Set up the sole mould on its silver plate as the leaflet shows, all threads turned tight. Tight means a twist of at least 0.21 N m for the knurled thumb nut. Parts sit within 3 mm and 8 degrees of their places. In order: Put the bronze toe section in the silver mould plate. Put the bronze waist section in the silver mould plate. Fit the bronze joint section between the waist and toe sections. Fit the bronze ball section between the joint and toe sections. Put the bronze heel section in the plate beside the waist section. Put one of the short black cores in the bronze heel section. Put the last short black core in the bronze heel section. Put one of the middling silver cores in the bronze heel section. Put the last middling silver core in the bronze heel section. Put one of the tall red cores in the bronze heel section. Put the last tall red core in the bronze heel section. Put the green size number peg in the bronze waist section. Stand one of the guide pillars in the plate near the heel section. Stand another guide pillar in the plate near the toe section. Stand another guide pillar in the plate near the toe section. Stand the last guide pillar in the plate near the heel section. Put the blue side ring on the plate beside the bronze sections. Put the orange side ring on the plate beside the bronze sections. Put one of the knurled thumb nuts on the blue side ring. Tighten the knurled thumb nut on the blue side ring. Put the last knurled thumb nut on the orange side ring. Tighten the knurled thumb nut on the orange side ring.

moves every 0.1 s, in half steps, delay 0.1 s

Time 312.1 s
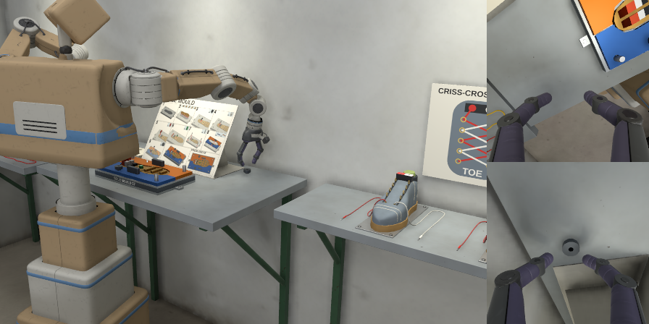C516 R506637727486598516422499437041t500471646i500528647e479553672 L344610737501600500543499410045t500531646i500469646e294514733

Le494494496
hold
L500498498
hold
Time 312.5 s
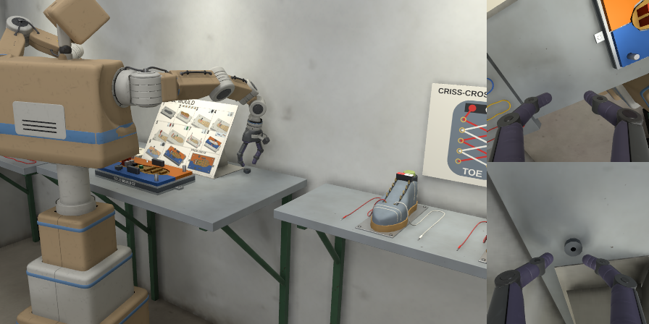C516 R506638728487598516422500437041t500471646i500528647e478554672 L339609742500600499549499413045t500531646i500469646e290513732

hold
hold
R494496494
R493494492
R494494494
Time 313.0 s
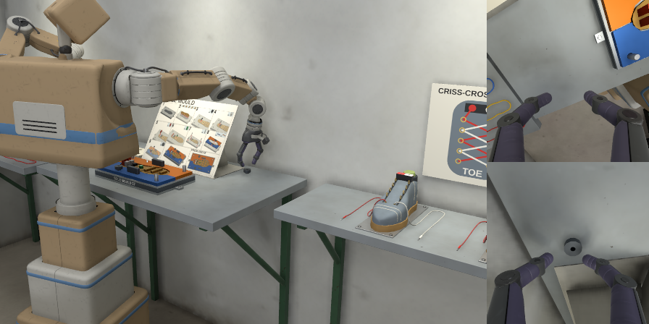C516 R505638728487598516422500437041t500471646i500528647e478553672 L339609742500600500549500413045t500531646i500469646e290513732

hold
hold
R493480492500496500500
R491470489500492500500
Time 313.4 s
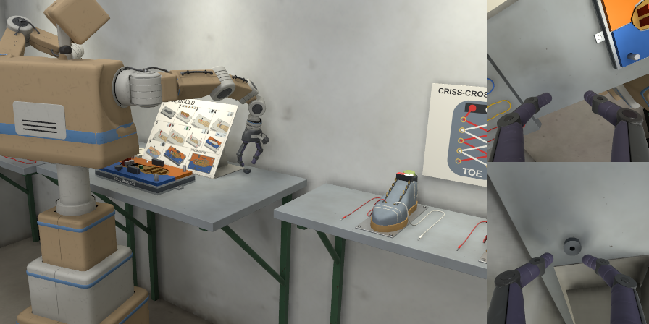C516 R505637728487598516422500437041t500471646i500528647e479553672 L339609742500600500549500413045t500531646i500469646e291513732

R491488487500490500500
R493516486500490500500
R493518490
R496506494
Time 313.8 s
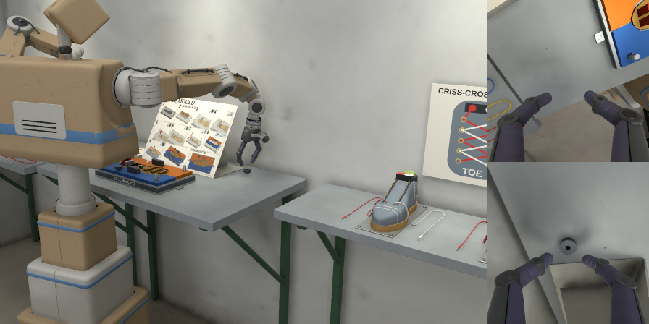C516 R504637726486598515427500432041t500471646i500528647e480551670 L339609742500600500549500413045t500531646i500469646e291513732

hold
hold
R496508496500502500500
R498520496500504500500
R498526494
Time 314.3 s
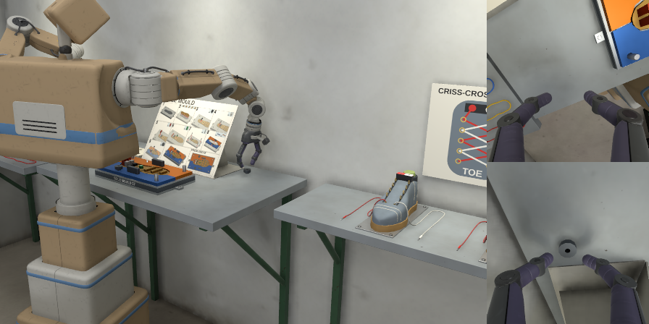C516 R504639726486598515426500432041t500471646i500528647e480552670 L339609742500600500549500413045t500531646i500469646e291513732

R498522494
R496516496
R496510496
hold
